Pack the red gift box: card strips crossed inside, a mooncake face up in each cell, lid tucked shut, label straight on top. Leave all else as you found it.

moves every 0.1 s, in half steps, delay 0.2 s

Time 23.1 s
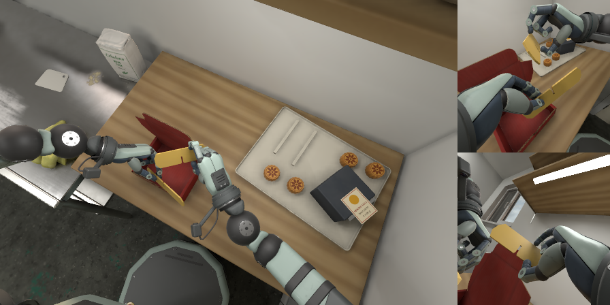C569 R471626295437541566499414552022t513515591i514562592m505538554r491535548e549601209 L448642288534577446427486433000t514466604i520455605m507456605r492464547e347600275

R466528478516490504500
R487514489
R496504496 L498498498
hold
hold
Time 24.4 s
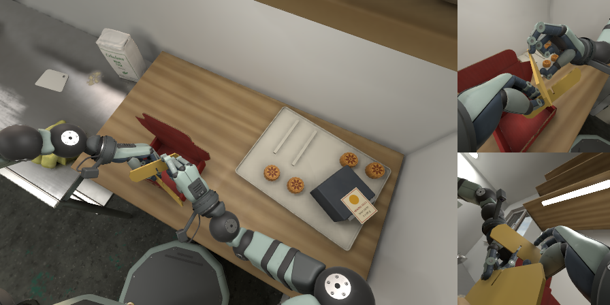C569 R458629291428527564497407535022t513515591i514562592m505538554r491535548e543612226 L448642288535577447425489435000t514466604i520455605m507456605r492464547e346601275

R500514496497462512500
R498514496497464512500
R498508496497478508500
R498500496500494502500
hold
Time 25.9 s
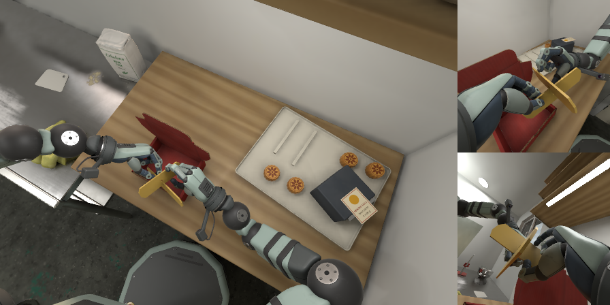C569 R458639287411520540495407537022t513515591i514562592m505538554r491535548e542618229 L448642288535577447425489435000t514466604i520455605m507456605r492464547e346601275

R501514494
R499512494
hold
R498500496
hold
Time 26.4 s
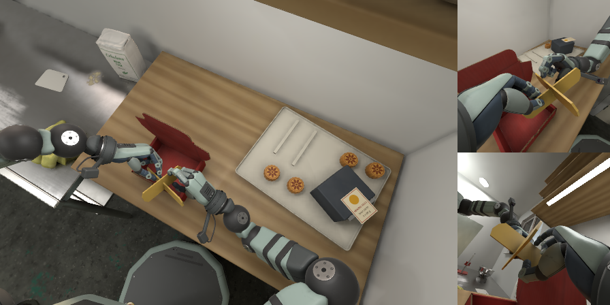C569 R458643285411521540495407537022t513515591i514562592m505538554r491535548e542621229 L448642288535577447425488435000t514466604i520454605m507456605r492464547e346601275

hold
hold
hold
R500500498t500502499i500498499
R500504496t501500500i500499500 Lt500481491i498509496m497509495
R500506496t500499500i500501500e504512496
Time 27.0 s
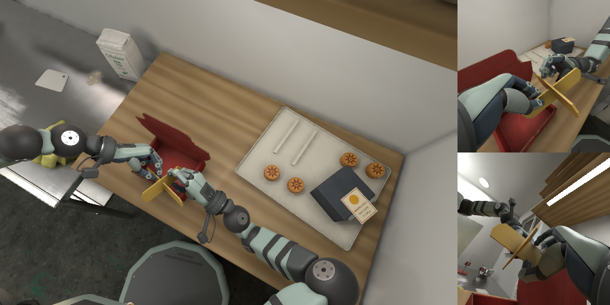C569 R458643285411520540495407537022t513515591i514562592m505538554r491535548e542621229 L448642288535577447425489435000t514466604i520455605m507456605r492464547e346601275

R498504496e505514492
R498504496t499498500i500502500e505512494 Lm499508496
R498504496t497496500i499505500m500499504r500499503e505512494
Rt499493502i499508502m500500505r500499505e504508496
Rt500492504i499509504m500500505r500499505
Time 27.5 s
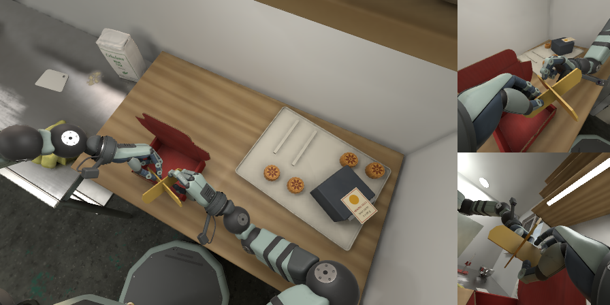C569 R458644285411520540495407537025t513513591i514564592m505538554r491535548e543623228 L448642288535577447425488435000t513465604i520454605m505456605r492464547e346601275

Rm500500505r500500504
Rr500500503
R502498496
R520492482
R538486468m500500501
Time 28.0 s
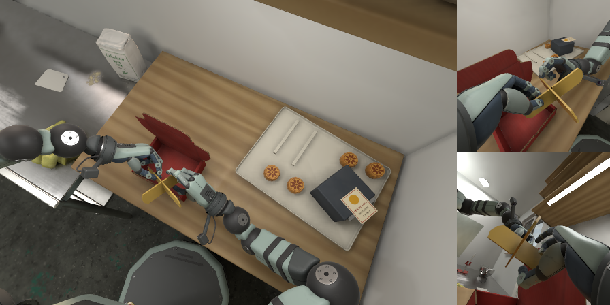C569 R458644285411520540495407537038t513505595i513574596m505537561r492534555e544624227 L448642288535577447425489435000t513465604i520454605m505456605r492464547e346601275

R546482461
R552484465498502496500
R565494493492506481500
R576506524484508464500 L498500500
R576514542479512456500 L493510509506494501500
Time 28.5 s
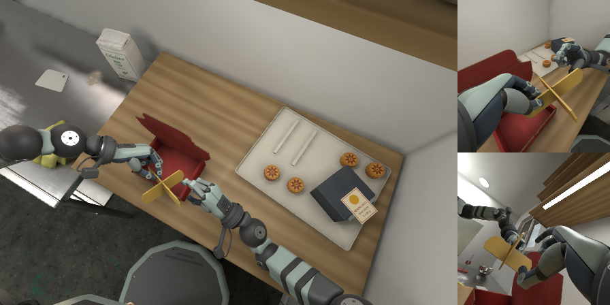C569 R470641277412524541493408538038t513505595i513574596m505537562r492534555e550620214 L448642288535577447425489435000t513465604i520454605m505456605r492464547e346601275

R571518550475514451500 L486518519514490503500
R563518551475514451500 L484520520516490504500
R557518548477514451500 L484522522516488504500
R556520546477516451500 L484524522518488504500
R556518542477516451500 L484522520518488504500
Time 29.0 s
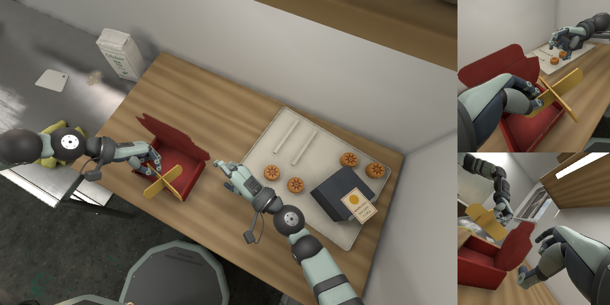C569 R491648289436565540463428559038t513505595i513574596m505537562r492534555e553606199 L445646292536582456430493429000t513465604i520454605m505456605r492464547e345601275

R555516532477514451500 L484522520516488502500
R558512526477514451500 L484522520516488502500t501483492m499508496
R564510519477516451500e457436528 L484522522518488504500e494514501
R567506511477516451500e453440525 L484522522518488504500
R572502502477514451500 L486522521516488504500m500507497
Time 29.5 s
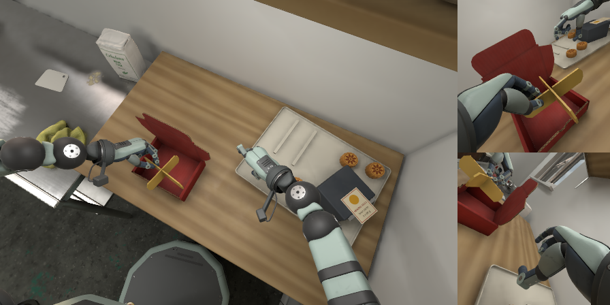C569 R509654299478594528447465577038t513505595i513574596m505537562r492534555e544588204 L441653299538589474439503421000t513465604i520455605m504455605r492464547e342603274

R573498494479514456500 L486520519514490503500
R545496493489510473500 L491512511510494501500
R515498495 L496504502504498500500
R500500498498500498500
hold
